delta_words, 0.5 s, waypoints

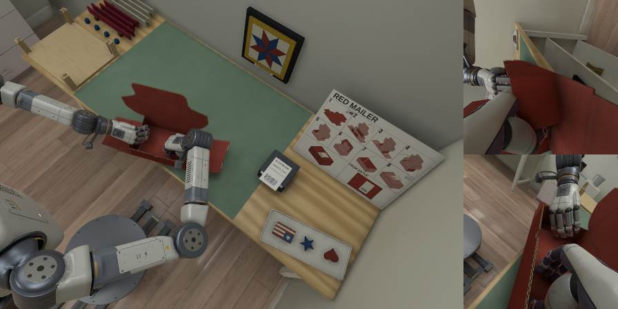R -171 1007 414, -2 100 -8, -88 2 48, 40, tips 15 19 124, 21 74 125, 4 74 126, -13 75 121, -28 76 109. L -320 1015 521, 46 69 56, -78 2 62, 0, tips 20 -50 119, 22 -61 125, 4 -56 124, -12 -56 122, -28 -57 110. Base. Camera 1837, 5 92 39, 100 -5 0

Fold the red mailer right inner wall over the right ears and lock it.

R left 28 down 9 near 34 tipnear 4 cw 9 tipleft 1 close 1t500500500i500500500m500501499r500499500l500500500 L left 6 down 12 near 5 tipaway 2t499484491i498519493m500505497r500500500l500500500 B500500500
